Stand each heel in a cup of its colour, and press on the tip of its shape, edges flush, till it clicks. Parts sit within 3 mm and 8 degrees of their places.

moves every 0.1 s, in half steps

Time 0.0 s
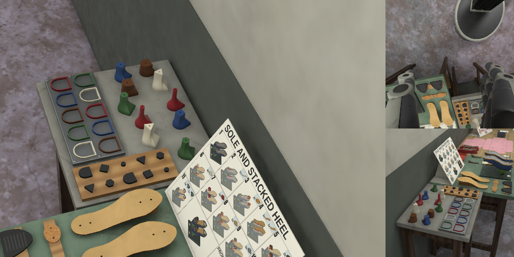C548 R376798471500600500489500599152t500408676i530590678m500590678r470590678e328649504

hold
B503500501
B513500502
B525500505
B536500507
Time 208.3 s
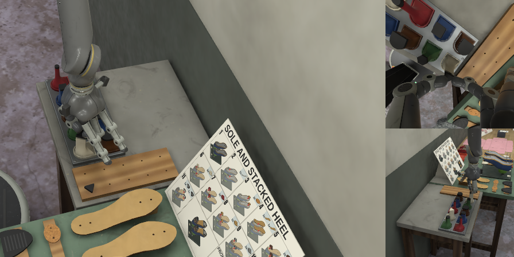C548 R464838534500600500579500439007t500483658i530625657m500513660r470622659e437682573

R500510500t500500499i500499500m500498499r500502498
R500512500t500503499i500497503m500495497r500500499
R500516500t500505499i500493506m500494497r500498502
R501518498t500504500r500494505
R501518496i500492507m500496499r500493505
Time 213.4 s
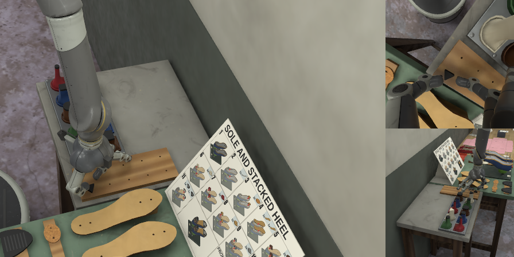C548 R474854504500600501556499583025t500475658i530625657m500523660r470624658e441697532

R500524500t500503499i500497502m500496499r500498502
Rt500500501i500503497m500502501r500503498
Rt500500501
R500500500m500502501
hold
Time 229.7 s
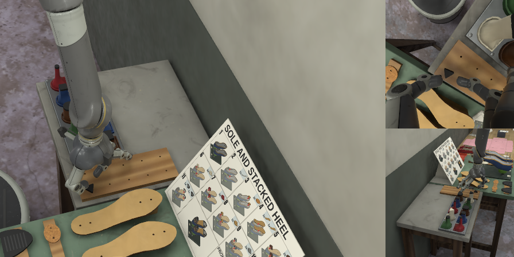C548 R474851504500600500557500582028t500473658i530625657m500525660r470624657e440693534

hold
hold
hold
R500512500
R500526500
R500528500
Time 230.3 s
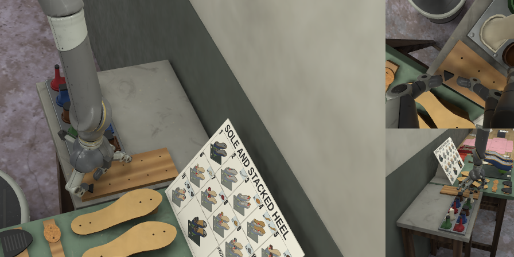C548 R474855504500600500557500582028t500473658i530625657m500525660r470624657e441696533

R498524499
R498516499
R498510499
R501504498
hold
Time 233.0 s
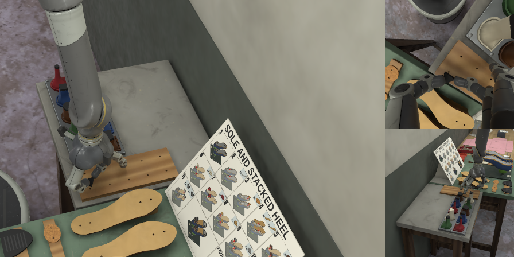C548 R474851504500600500557500582017t500478658i530598675m500519660r470603673e440693533

R499484502500498500500i500497501r500495503
R500468506
R496450528497494501500
R493438557497490501500
R490444582497488503500
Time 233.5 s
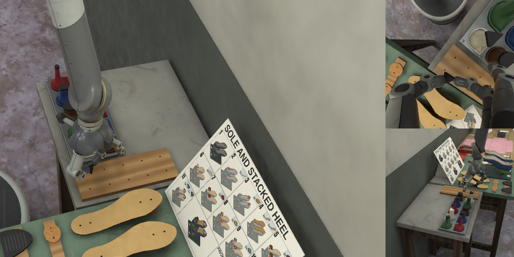C548 R473840511500600499553501585017t500478658i530594676m500519660r470597676e437683540

R488458594497486503500e489458586
R487470600497484503500
R488476603497484503500
R488480605497486503500
R488484605499486504500
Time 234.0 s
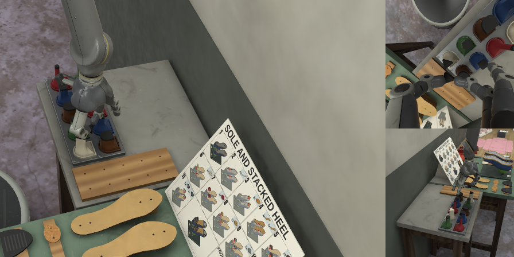C548 R469831538499600495540505591017t500478658i530594676m500519660r470597676e433673562

R486488604499486504500
R486490604497486503500
R487492606497484501500e473496593
R487496606497484501500e472500590
R485500606497486503500e472504584
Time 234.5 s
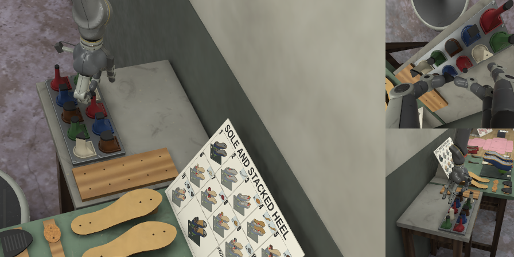C548 R466829567498600492527508596017t500478658i530594676m500519660r470597676e426671586

R486504604497486503500
R489510594496486500500
R491512580497486501500
R493514551497488501500
R497514525500492500500
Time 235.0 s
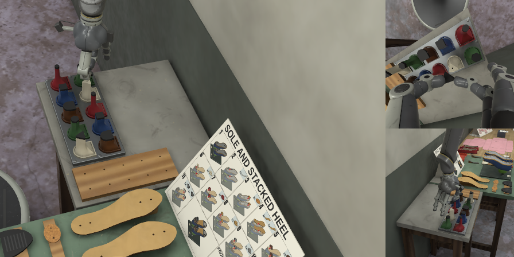C548 R462831590497599488514512598017t500478658i530594676m500519660r470597676e420674604

R500510511
R500504504500498500500
hold
hold
hold
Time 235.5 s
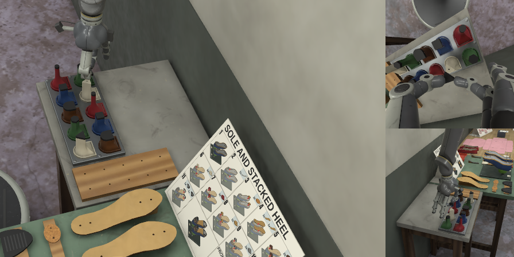C548 R462833592498599488512512599017t500478658i530594676m500519660r470597676e420675605

hold
hold
hold
R496510500
R492522499
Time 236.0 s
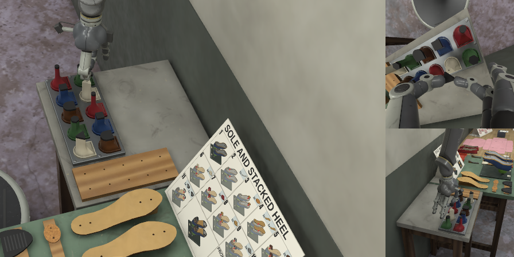C548 R462834592498599488512512599017t500478658i530594676m500519660r470597676e420676605

R493524497
R496520499
R498516499
R500512500
R500510500
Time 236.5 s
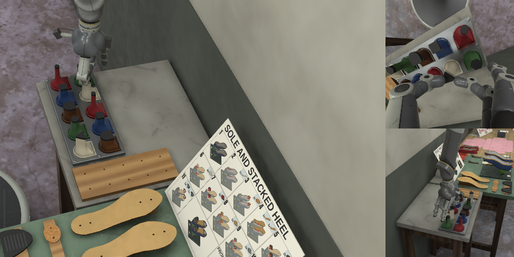C548 R461839592498599488512512599017t500478658i530594676m500519660r470597676e423680605

R500510500
R500508500
R500506500
hold
hold
R500506500t500502499m500496498
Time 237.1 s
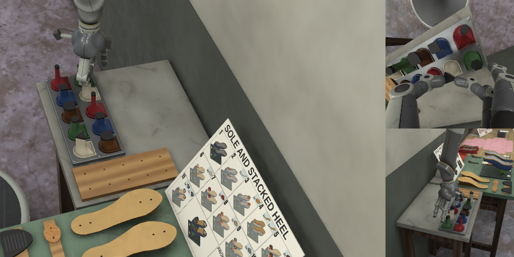C548 R461840592498599488512512599018t500478658i530594676m500519660r470597676e423680605

Rt500500501m500499500
R500500500t500499500m500501500
R500492500503500499500t500499500
R499488497511502498500
R499486497523504496500e525468418
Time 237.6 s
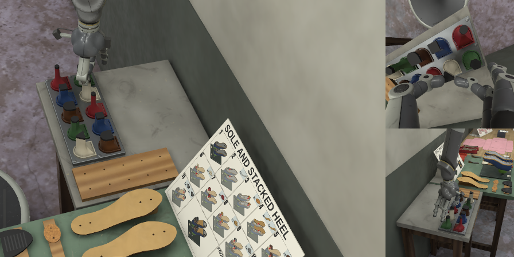C548 R461839592499600492513508599020t500477658i530594676m500520660r470597676e424678601

R500492496519502496500i500507497m500501500r500507496e521478435
R501496498i500517491r500515491e509492471
Ri500520488r500516490e503498493
Ri500520487r500516489
Rt500504500i500517487m500496500r500517487
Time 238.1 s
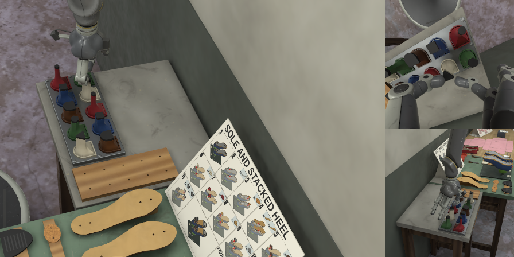C548 R461837592500600500513500599020t500477657i530614666m500521660r470612667e427675593

R501502496t500505500
Rm500495500
R499504502t500504500m500495500
Rm500496500
R500502500t500503500m500497500
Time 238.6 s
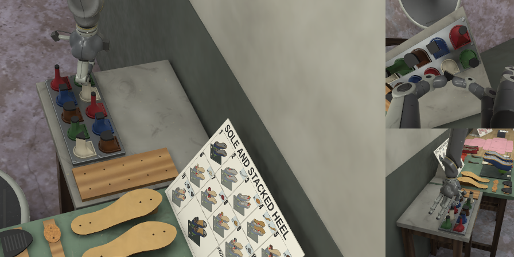C548 R461838592500600500514500599009t500482658i530622660m500514660r470625657e427676593

R500504500t500499500
R500508500t500503498i500500499m500493497r500496504
R501510498t500500499i500503497m500498499r500499500
R501514498t500503499i500501499m500494498r500496504
R500518500t500505499i500498501m500493497r500494505
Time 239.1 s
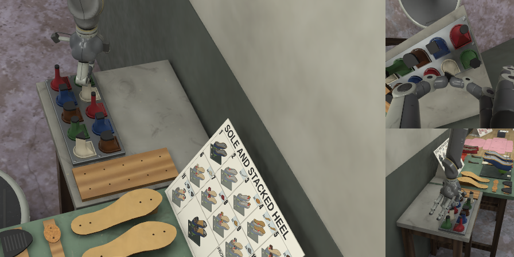C548 R461839592500600500514500599002t500484655i530619662m500510658r470622659e428677592

R499518502i500494504r500492506
R501518503i500493505r500491507
R500516504t500503501i500496503m500498500r500493505
Rt500502502i500499501m500500501r500497502
Rt500501502m500501502
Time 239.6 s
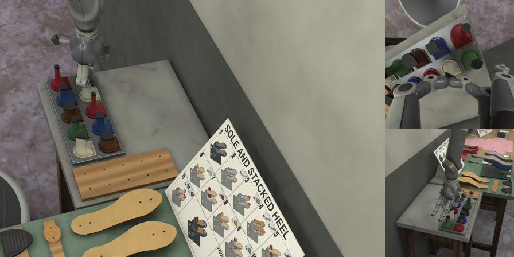C548 R461841591500600500514500599000t500487654i530607671m500506656r470607671e429678592

Rt500500502m500502502
Rt500500503i500503498m500503503r500505497
Rt500499503i500504497r500507495
Ri500505496m500503503r500509494
Ri500506496m500503503r500508494
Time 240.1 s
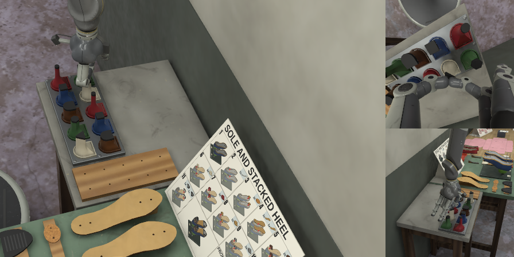C548 R461841591500600500514500599000t500487655i530610669m500507656r470610669e429678592

Ri500506495r500508494
R499508502i500505496m500504503r500505496
R499496502t500495503i500509493m500508503r500505496
R497484501t500488505m500515504r500505496
R492470499t500485502m500518502r500512490
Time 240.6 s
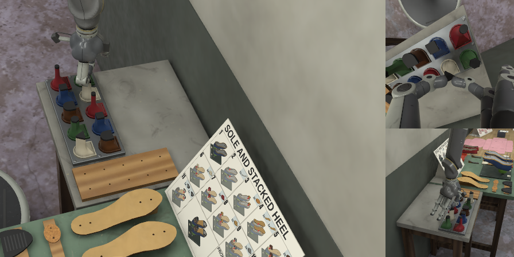C548 R461839592500600500514500599013t500481658i530618663m500517660r470613667e428677592

R484458496t500487501i500505496
R468438490i500505495
R454422485i500505496r500505496
R450420485r500504496
R454430487t500499500i500505496r500503497
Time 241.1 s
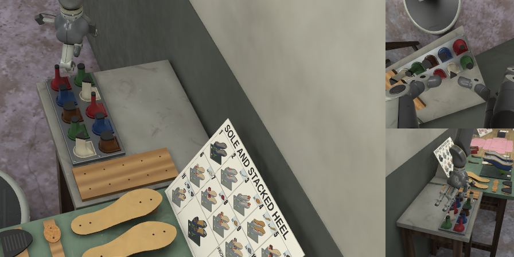C548 R450820589501600500513499599034t500470658i530624658m500527660r470623658e416660589

R468450490i500502498
R481470495
R490488498
R498498499i500502498
hold
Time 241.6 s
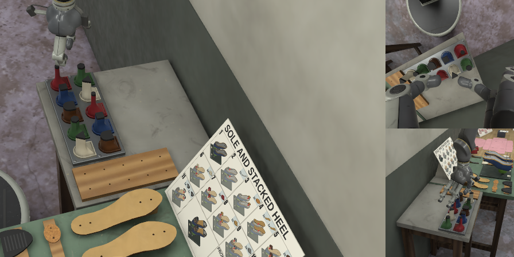C548 R447814588500600500513500599034t500470658i530622659m500527660r470625657e409653587

hold
hold
hold
hold
hold
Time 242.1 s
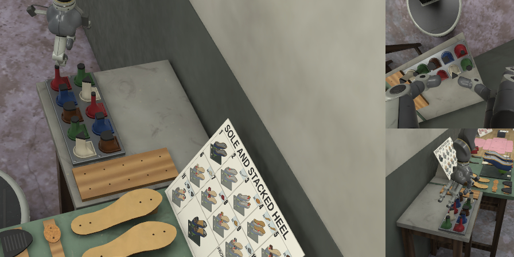C548 R447814588500600500513500599034t500470658i530622659m500527660r470625657e409653587

hold
hold
hold
hold
hold
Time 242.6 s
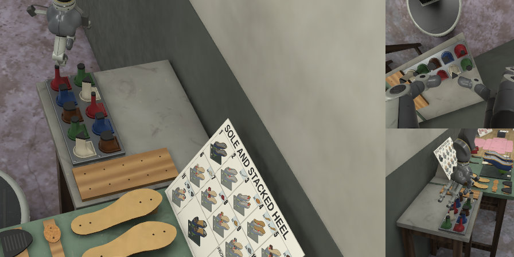C548 R447814588500600500514500599034t500470658i530622659m500527660r470625657e409653587

done
